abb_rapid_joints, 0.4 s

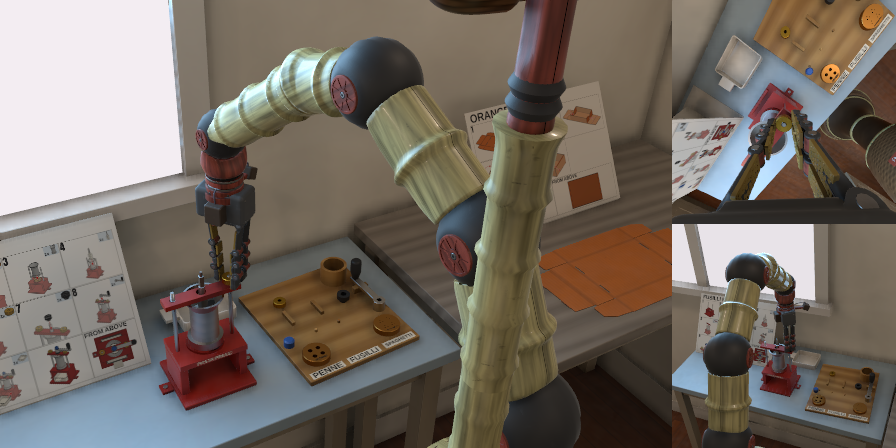R joints 3 24 25 78 0 53 -119, 681 -30 230, 0 0 -100, -90 -44 0, 25. Torso joints 272. Camera -304 641 1118, 61 -57 -55, -67 -74 3
MoveAbsJ [3.0,24.1,24.7,77.7,0.5,53.0,-119.4], vmax, fine, tool0;
g_MoveTo 25.3;
Set_torso [272.0];

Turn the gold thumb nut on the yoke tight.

MoveAbsJ [3.0,24.2,24.8,77.6,-0.2,53.1,-63.6], vmax, fine, tool0;
g_MoveTo 0.3;
